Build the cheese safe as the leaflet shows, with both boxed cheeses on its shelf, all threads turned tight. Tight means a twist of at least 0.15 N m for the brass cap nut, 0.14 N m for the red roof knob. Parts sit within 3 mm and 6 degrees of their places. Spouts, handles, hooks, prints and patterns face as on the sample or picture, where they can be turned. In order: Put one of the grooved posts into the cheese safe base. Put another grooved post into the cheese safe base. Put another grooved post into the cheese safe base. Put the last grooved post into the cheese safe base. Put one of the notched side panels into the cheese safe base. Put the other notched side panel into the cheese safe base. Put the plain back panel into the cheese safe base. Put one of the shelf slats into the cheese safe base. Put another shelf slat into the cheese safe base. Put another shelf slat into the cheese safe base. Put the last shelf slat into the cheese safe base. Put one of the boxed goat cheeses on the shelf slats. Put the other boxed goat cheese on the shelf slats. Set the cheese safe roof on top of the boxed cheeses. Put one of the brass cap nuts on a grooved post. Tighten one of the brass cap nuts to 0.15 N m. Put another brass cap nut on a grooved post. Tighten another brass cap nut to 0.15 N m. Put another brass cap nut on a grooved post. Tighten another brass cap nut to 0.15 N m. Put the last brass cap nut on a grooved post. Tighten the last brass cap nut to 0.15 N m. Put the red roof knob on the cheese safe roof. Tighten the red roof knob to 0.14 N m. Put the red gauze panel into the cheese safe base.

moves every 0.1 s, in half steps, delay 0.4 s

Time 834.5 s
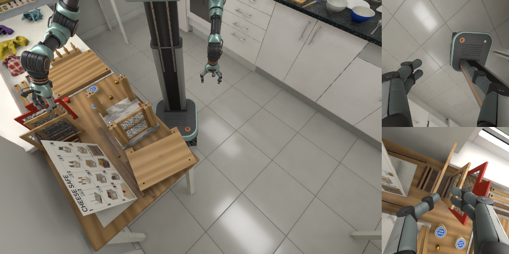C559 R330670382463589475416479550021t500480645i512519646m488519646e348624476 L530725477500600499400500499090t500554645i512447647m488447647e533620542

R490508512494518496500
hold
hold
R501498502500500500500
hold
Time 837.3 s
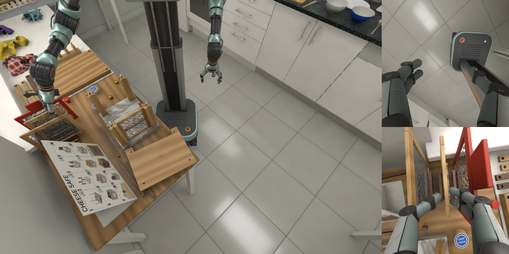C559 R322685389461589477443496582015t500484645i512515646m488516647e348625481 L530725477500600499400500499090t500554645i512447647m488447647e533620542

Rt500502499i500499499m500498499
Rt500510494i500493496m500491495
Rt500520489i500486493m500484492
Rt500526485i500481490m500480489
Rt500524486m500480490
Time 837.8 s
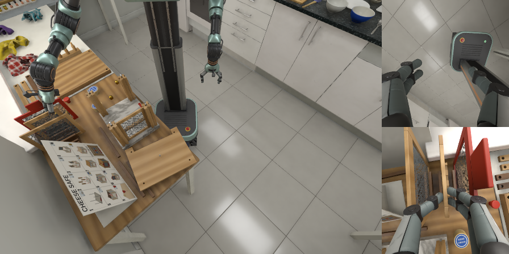C559 R322685389461589477443496582004t500489647i512510648m488510648e348625481 L530725477500600499400500499090t500554645i512447647m488447647e533620542

hold
Ri500482491
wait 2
R501480502
R500458500498500501500
R499432498
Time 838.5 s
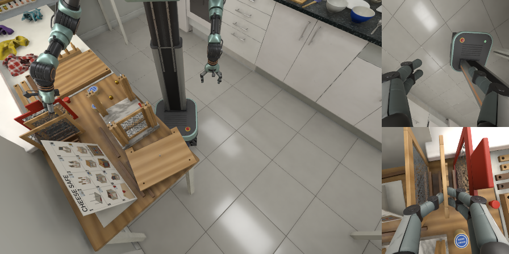C559 R322685389461589477443496582002t500490645i512509646m488509647e348625481 L530725477500600499400500499090t500554645i512447647m488447647e533620542

R498412496
R494398492499498498500
R492390488499496498500
R495392491503492501500
R501390497507486501500
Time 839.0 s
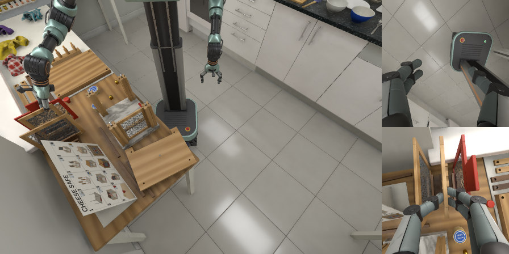C559 R322675389460589477443496582002t500490645i512509646m488509647e344622482 L530725477500600500400500499090t500554645i512447647m488447647e533620542

R506392504513476503500
R509394509517466507500
R509404513522458509500
R508416516526452507500
R507430514526448507500
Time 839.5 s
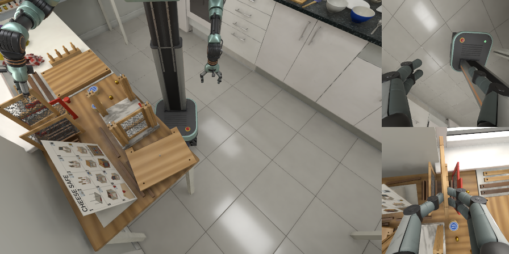C559 R321646387463590476436494576002t500490645i512509646m488509647e330604479 L530725477500600500400500499090t500554645i512447647m488447647e533620542

R505446511525446505500
R507456510524446503500
R512464510521446503500
R516468510521444501500
R522472512520444499500
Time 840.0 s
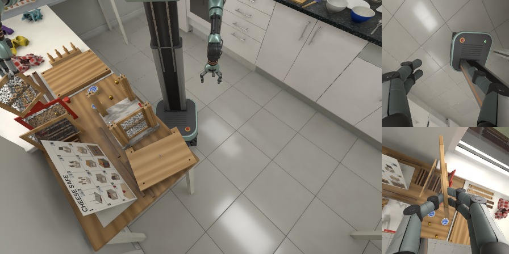C559 R323623390466592481411475538002t500490645i512509646m488509647e322585476 L530725477500600499400500499090t500554645i512447647m488447647e533620542

R527476513519444497500
R532480515518444495500
R537484515517444494500
R539486516516444492500
R543488519514444488500
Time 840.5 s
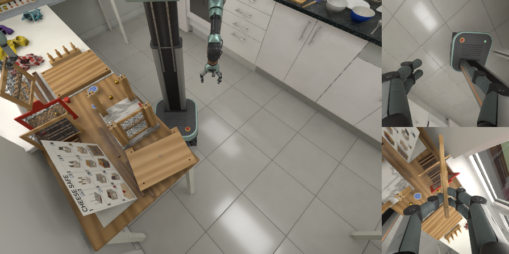C559 R327615392475595484405472483002t500491645i512509646m488509647e320577476 L530725477500600499400500499090t500554645i512447647m488447647e533620542

R544490520513444487500
R547490523512442487500
R550490524511442486500
R551490526510444484500
R554492527509442482500
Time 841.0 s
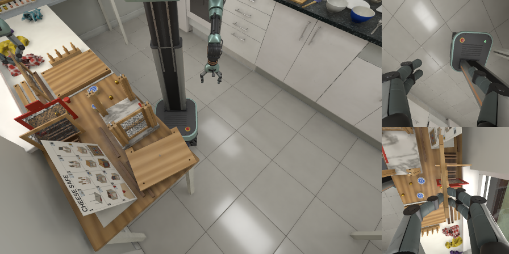C559 R337611396490599489427486434002t500491645i512509646m488509647e319574476 L530725477500600500400500499090t500554645i512447647m488447647e533620542

R552492528506444481500
R553492529505446479500
R555494533504444478500
R553498534504446478500
R551502535502446477500
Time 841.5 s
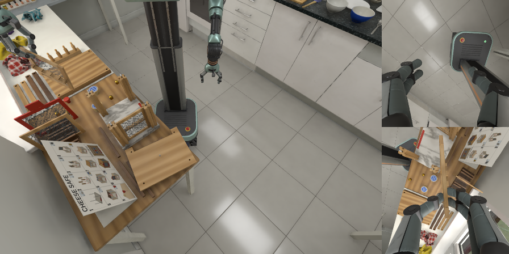C559 R351610403509600498471500404002t500491645i512509646m488509647e319574476 L530725477500600499400500499090t500554645i512447647m488447647e533620542

R551506535501446475500
R548518536501446475500
R548534536500448473500
R539554532500458478500
R529570526498470483500
